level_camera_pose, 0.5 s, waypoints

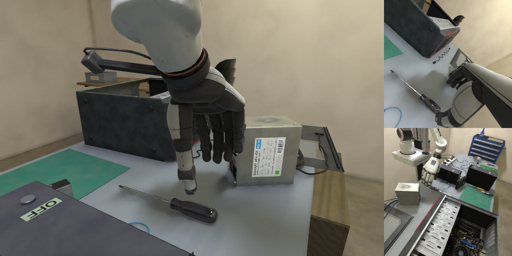R 16 209 381, 9 100 -3, 36 0 93, 94, tips 21 10 177, 29 127 178, 6 124 178, -18 123 172, -39 127 155. Camera 314, 0 33 95, 100 1 0
R504552345509600497536500593094t500500500i500500500m500500500r500500500l500500500

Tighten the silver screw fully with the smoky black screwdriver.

R501560344497600502543499590078t500507500i500490500m500490500r500491500l500491501
